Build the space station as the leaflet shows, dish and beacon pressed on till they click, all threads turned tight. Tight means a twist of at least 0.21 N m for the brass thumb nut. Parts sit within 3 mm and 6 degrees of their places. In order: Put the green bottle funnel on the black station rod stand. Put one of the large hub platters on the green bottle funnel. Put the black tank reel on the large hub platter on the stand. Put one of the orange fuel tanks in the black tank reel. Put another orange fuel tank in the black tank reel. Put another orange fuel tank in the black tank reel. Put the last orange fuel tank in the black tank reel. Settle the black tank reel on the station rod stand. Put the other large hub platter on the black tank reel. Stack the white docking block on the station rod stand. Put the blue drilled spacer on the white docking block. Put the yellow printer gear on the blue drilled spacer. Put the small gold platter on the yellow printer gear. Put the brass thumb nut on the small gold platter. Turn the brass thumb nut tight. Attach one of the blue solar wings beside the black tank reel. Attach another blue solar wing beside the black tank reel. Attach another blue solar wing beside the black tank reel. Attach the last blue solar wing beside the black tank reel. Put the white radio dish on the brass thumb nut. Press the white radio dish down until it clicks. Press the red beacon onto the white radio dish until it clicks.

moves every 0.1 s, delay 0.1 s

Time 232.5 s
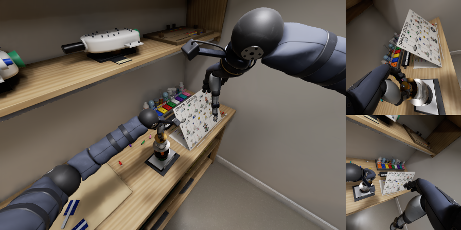C541 R526563338500600500497500600096t515488623i521606624m504606625r487607622l472604602e603538298 L482637369499600499479499402020t517470624i523435624m506434625r490460562l479460556e419603294 E498541

L499499501500547499500r500500497l500500498
L499499501500547499500t498483495l500500498
L499500502500547499500
L500499502500546499500m499509497r500499498l500499498
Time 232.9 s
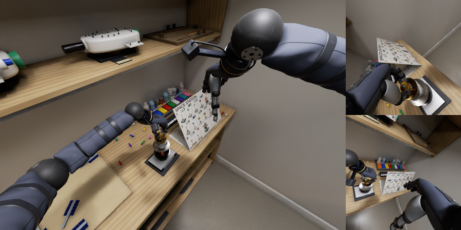C541 R526563338500600500497500600096t515488623i521606624m504606625r487607622l472604602e603538297 L482637369499600499421498438020t517471624i523436624m507434625r490460559l479460553e412597295 E498541

L500499502500547499500
L500500502500548499500t498484495
L501499502500542499500t499492498i500503500m500504499
L501499501500533499500t500501500i500501500m501500500r500501501l500501501
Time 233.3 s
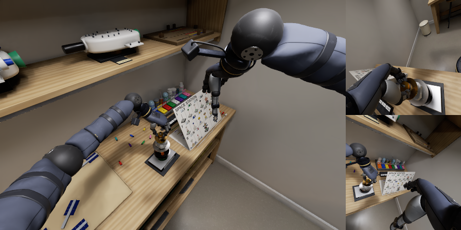C541 R526563338500600500497500600096t515488623i521606624m504606625r487607622l472604602e603538298 L481637369499600500400499502020t517470624i523435624m506435625r491459557l479459552e421591302 E498541

L502499501500521499500t499502500i500499500m501498500
L501499500500509500500t499503500i500497500m500497500
Lm500497500
L500500500
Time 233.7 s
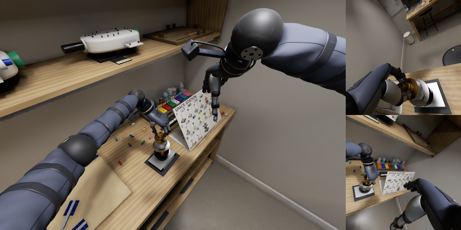C541 R526563338500600500497500600096t515488623i521606624m504606625r487607622l472604602e603538297 L481637369499600500404499527026t518474624i523433625m506432625r491460558l478460553e431585306 E498541

Lt499500500i500501500
hold
L501500500500494500500
L500500500500484500500
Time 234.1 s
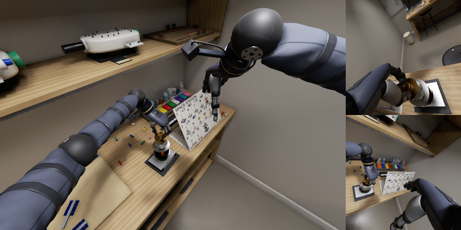C541 R526563338500600500497500600096t515488623i521606624m504606625r487607622l472604602e603538297 L482637369499600500403499526028t518475624i523433625m507431625r491460558l478460553e432585306 E498541

L499500500500472499500
L499500500500460499500
L499500500500454500500
L500499499500454500500
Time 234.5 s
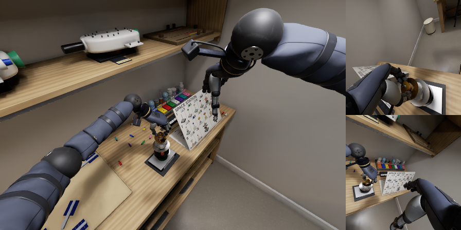C541 R526563338500600500496500600096t515488623i521606624m504606625r487607622l472604602e604538297 L482637369499600500402499479028t517475624i523433625m507431625r491460558l478460553e420592301 E498541

L501499499500454499500
L501500499500454499500i499501499
L501500500500454500500
L500500500500453500500
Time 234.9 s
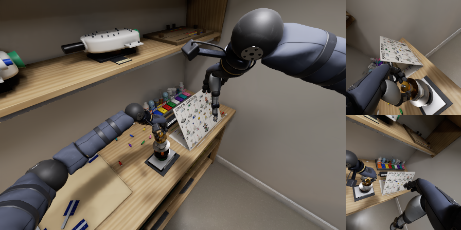C541 R526563338500600500497500600096t515488623i521606624m504606625r487607622l472604602e603538297 L482637369500600500437500422027t517475624i523433624m507431625r491460558l478460553e411598294 E498541

L500500501500451500500i500501500e518510501
L501500501500451500500
L500500501500451500500
L500500500500451500500
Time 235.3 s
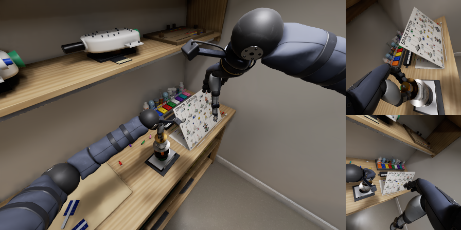C541 R526563338500600500497500600096t515488623i521606624m504606625r487607622l472604602e603538297 L482637369501600500504500400027t517475624i523434624m507431625r491460558l478460553e418602294 E498541

L500500500499456501500t498500500i501501501m500504500r499500508l501501507
L501500500499465501500e534496508
L500500500499482501500i501499501m500501500
L499501499500503501500t500491498i500501499m500502499r500499501l500500501
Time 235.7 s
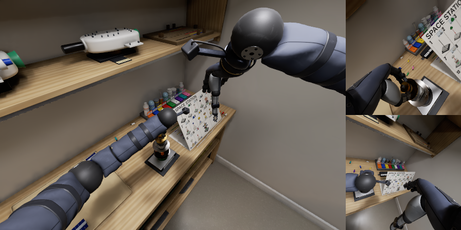C541 R526563338500600500497500600096t515488623i521606624m504606625r487607622l472604602e603538297 L482637369501600501557500418026t515475624i524435625m507434625r490460565l479461559e434604297 E498541

L499501499500523500500t501484497i499505499m499506498r500500497l500500498
L498500499500538500500t502479494i499508498m499508497
L498500499500545500500m500508497r500500497l501500497
L498500500500548500500t499481494i499508498m500509497r500500497e460492494
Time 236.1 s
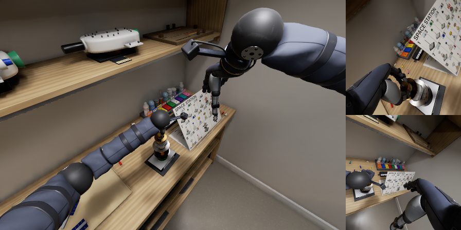C541 R526563338500600500497500600096t515488623i521606624m504606625r487607622l472604602e603538298 L482637369500600500522500403020t517471624i524436625m506434625r490460563l479461558e427604296 E498541

L498500501500549500500t498482495l501499497
L499500501500549500500r500500497
L499500501500548500500l500500498
L498500501500547499500t498484495i499506498m500508497r500499497l500500498
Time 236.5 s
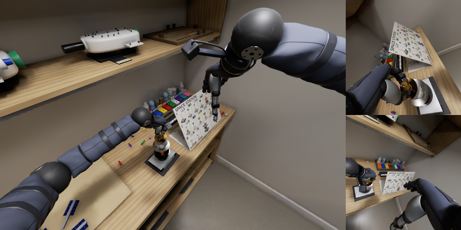C541 R526563338500600500497500600096t515488623i521606624m504606625r487607622l472604602e603538298 L482637369499600500453499412020t517471624i524436625m506435625r490460560l479460555e413600294 E498541

L498500502500547499500t498487496i499505499m500506498l500500498
L499500502500547499500t498489497i499504499r500499498l500499498
L499500502500547499500t497490497i499504499r500499498
L500500502500547500500m500505498l500499499
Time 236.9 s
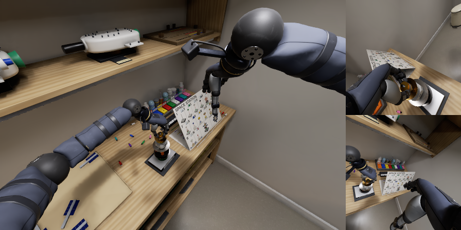C541 R526563338500600500497500600096t515488623i521606624m504606625r487607622l472604602e603538298 L482637369499600499408499462021t517471624i524436625m506434625r490459558l479460552e412594297 E498541

L500500502500545500500t498493498i500502499m500503499
L500500502500537499500t500498500i500501500m500501500r500500501
L501500502500523499500t500501500i500499500m500499500l500501501
L501500501500502499500t500502500i500498500m500498500
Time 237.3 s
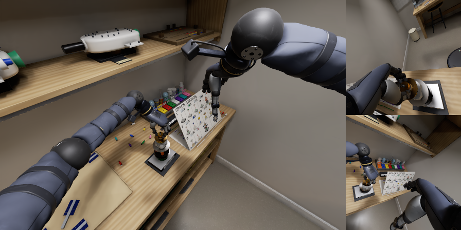C541 R526563338500600500497500600096t515488623i521606624m504606625r487607622l472604602e603538297 L481637369500600500402500519023t518472624i524435625m506434625r490459557l478459552e427587305 E498541

L500500501500482500500t498503500i500496500m500496500
L499500500500465500500m500497500
L499499500500456500500t499502500
L500499499500453499500i500499500r500500502l501500502
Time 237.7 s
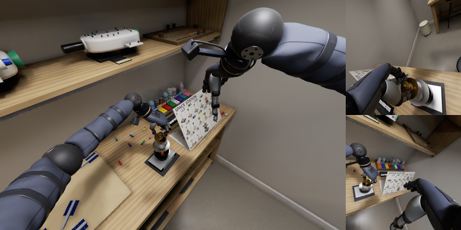C541 R526563338500600500496500600096t515488623i521606624m504606625r487607622l472604602e603538297 L481637369499600500401499486029t516475625i524431625m506431625r490459558l478460552e421590302 E498541

L502500498500454499500t499501500
L502500499500454500500i500499500l500500503e489517485
L501499500500454500500r500500502l500500503
L500500501500453500500m500499500l500500503
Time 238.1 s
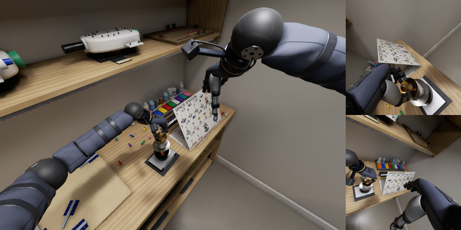C541 R526563338500600500497500600096t515488623i521606624m504606625r487607622l472604602e603538297 L482637369500600500432500426031t516476625i524431625m506430625r490459560l478460555e411597295 E498541

L500500501500452500500r500500502l500500503
L500500500500451500500r500500502
L500500500500451500500
L501500500499451500500r500500502l501500501e537502509
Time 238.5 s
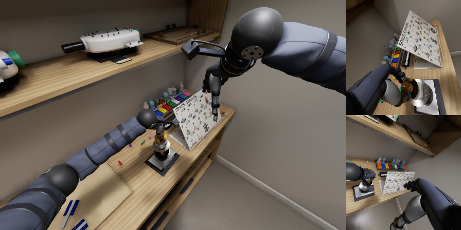C541 R526563338500600500497500600096t515488623i521606624m504606625r487607622l472604602e603538297 L482637369501600500497500400031t516476625i524430625m506430625r490459563l478460558e417603293 E498541

L501500500499453501500t499495500i500504500m500504500r500501503l501501501
L500500500499461501500
L500501499499473501500t500498500i500504500m500504500
L499501499499495501500t501497499i499500500m500499500
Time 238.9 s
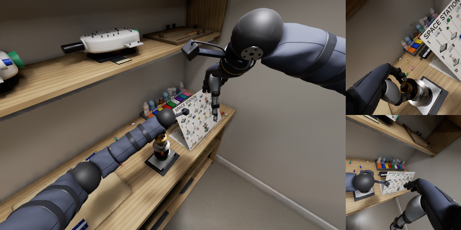C541 R526563338500600500497500600096t515488623i521606624m504606625r487607622l472604602e603538297 L482637369501600500555500417026t514474625i524434625m506433625r490460565l479461559e432604296 E498541

L499501500500516501500t502490497i499502499m500502499r500500499l500499499e484499499
L499501500500532501500t502483495i499505498m500506497r500500497l501500497
L498500500500543500500t501482495i499507498
L498500500499548500500t500481494i499507498m500507497r500500497l501500497
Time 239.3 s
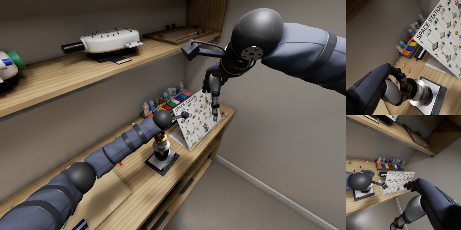C541 R526563338500600500496500600096t515488623i521606624m504606625r487607622l472604602e603538297 L482637369500600500530500404022t516472624i523435624m506434624r490460564l479461558e428604296 E498541

L498500501500549500500m500507498r500500497l500500497e463490495
L498500501500549500500t499483495
L498499501500548499500r500500497l500500498
L499500502500547499500r500500497l500499498
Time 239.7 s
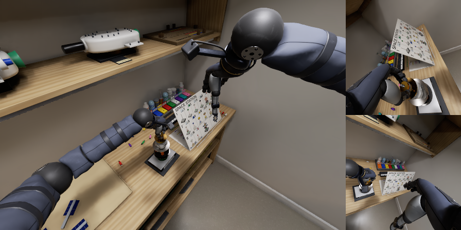C541 R526563338500600500497500600096t515488623i521606624m504606625r487607622l472604602e603538298 L482637369499600500459499409021t516471624i523435624m507434624r491460560l479461554e414600294 E498541

L499500502500547499500
L499499502500547500500
L499499502500546500500r499499499l500499499
L500500502500547499500
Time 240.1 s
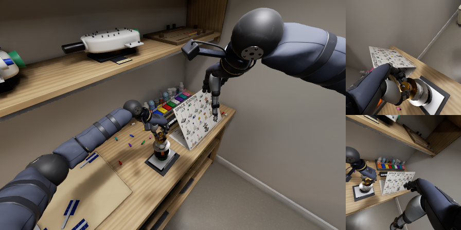C541 R526563338500600500497500600096t515488623i521606624m504606625r487607622l472604602e603538298 L482637369499600499411499455021t517471624i523435624m507434625r491460558l479460553e412595297 E498541

L500500502500548499500t499485496i499506499m499506498
L501499502500541499500t499494498i500502499m500502499
L501499502500531499500t500501500i500499500m500499500r501501500l500501501
L502499501500518499500t500502500i500498500m500498500
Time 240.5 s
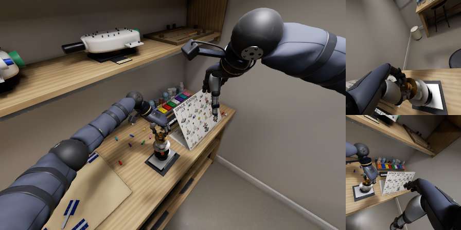C541 R526563338500600500497500600096t515488623i521606624m504606625r487607622l472604602e603538298 L481637369499600500401499516023t517472624i523434625m506433625r490459557l478459552e426588304 E498541

Lt499502500i500498500m500497500
L501499500500502500500m500498500
Li500501500
Li500501500
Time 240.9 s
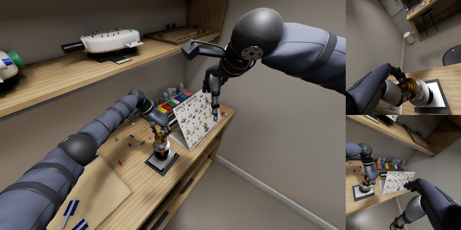C541 R526563338500600500496500600096t515488623i521606624m504606625r487607622l472604602e603538297 L482637369500600500404500527028t517475624i523432625m506431625r491460557l478460553e432585306 E498541

hold
hold
L500500500500490500500
L500500500500478500500
L498500499500466500500
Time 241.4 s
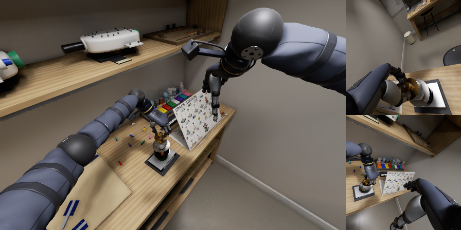C541 R526563338500600500497500600096t515488623i521606624m504606625r487607622l472604602e603538297 L482637369500600500402500521028t516475624i523433625m506431625r491460557l478460553e429586306 E498541

L499500499500458500500
L500500499500454500500e464513481
L501500499500454499500e476516482
L501500500500454499500
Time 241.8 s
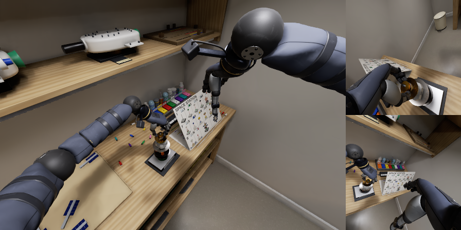C541 R526563338500600500496500600096t515488623i521606624m504606625r487607622l472604602e604538297 L482637369499600500407499464028t516474624i524432625m506431625r491460557l478460553e415593299 E498541

L501500500500453499500e497517488
L500499500500453500500
L500500500500452500500
L500500500500451500500t500501500r500500501
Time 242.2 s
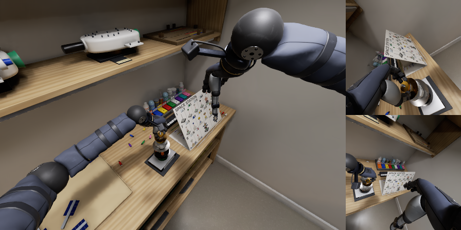C541 R526563338500600500497500600096t515488623i521606624m504606625r487607622l472604602e603538297 L482637369500600500450500413028t516474624i524433625m506431625r491460557l478460553e412600293 E498541

L501500500500451500500
L501500500499452501500e535502510
L500500501499452501500t499499501i500500501m500501501r499499507l501501507
L500500501500459501500t499496501i500503501m500504501r499499508
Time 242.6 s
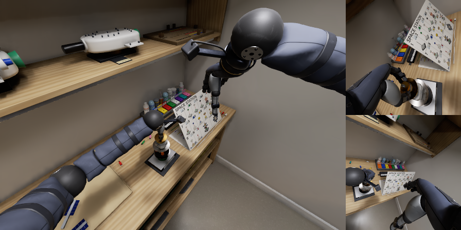C541 R526563338500600500497500600096t515488623i521606624m504606625r487607622l472604602e603538297 L482637369501600500520500402028t516475624i524433625m506431625r491460558l478460553e424604295 E498541

L500501499499470501500t499496500
L500501499499491501500i500500499m500500499
L500501500500511501500i500501500m500502500e488498500
L499501500500529500500t501496500
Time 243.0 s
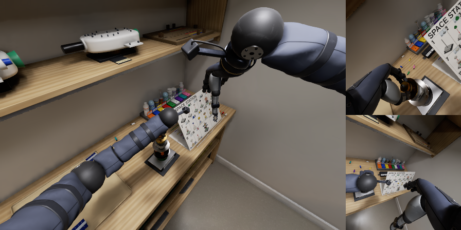C541 R526563338500600500497500600096t515488623i521606624m504606625r487607622l472604602e603538297 L481637369500600500557500418025t514474625i524434626m506433625r490460566l479461560e435604297 E498541

L498500500499542500500t501494499i500502500m500502500
L499500500499547500500t501486496i499505498m500504498r500500497l500500498
L500500500500548500500t500483495i499507498m500505497l501500497
L500500500500549499500t499488496i499506498m500504498r500500497e468487496
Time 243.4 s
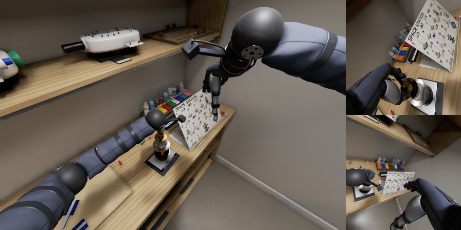C541 R526563338500600500496500600096t515488623i521606624m504606625r487607622l472604602e604538297 L482637369500600499507499400023t516472625i524434626m506434625r490460566l479461560e421603295 E498541

L500499500500549499500t499487496m500505498r500500497l501500497
L500499501500548499500t500485496i499508498m500506498r500500497
L500499501500547499500t500483495i499509498m500507498l500500497
L500499501500546499500t500481494i499510497m500508497r500500497
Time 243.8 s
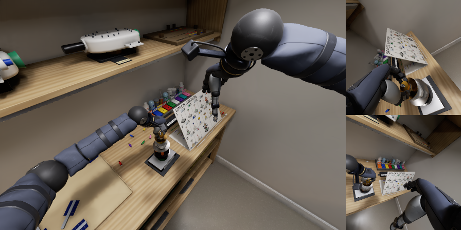C541 R526563338500600500497500600096t515488623i521606624m504606625r487607622l472604602e604538297 L482638369499600499439499421022t515471624i524434625m506434625r490460561l479461556e411598294 E498541

L501499501500546499500t500482494i498509497l500500498
L501499501500546500500t500484495m500507497r500499497l500499498
L501499501500548500500t500486496i499507498m500506498
L501499501500543499500t500493498i500504499m500503499r500500499
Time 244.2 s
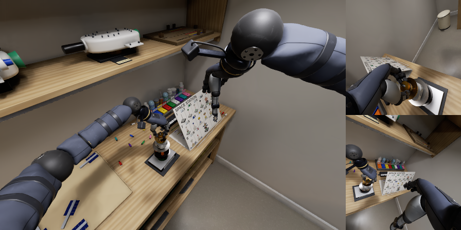C541 R526563338500600500497500600096t515488623i521606624m504606625r487607622l472604602e603538297 L482638369499600500403499476021t515471624i524435625m506435625r490460558l479461553e417592300 E498541

L501499500500533499500t499500500i501500500m500499500r500501501l500501501
L501499500500514500500t499501500i500499500m500498500
L501499500500493500500t499502500i500497500m500497500r500500501
L500499500500474500500t499502500i500497500m500496500
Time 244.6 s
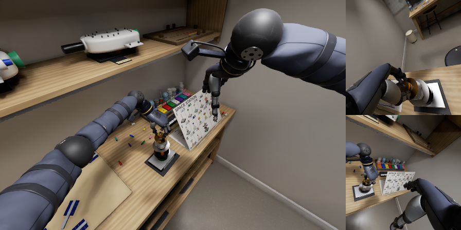C541 R526563338500600500497500600096t515488623i521606624m504606625r487607622l472604602e603538297 L481637369500600500402500521025t516473625i525434625m506434625r490460558l479461553e429586306 E498541

L499499499499460500500m500498500
L499500498499454500500i500499500
L501500498500454499500t500501500r500500501l501500501
L502500499500455499500i499499500r500500503l500500503e483518483
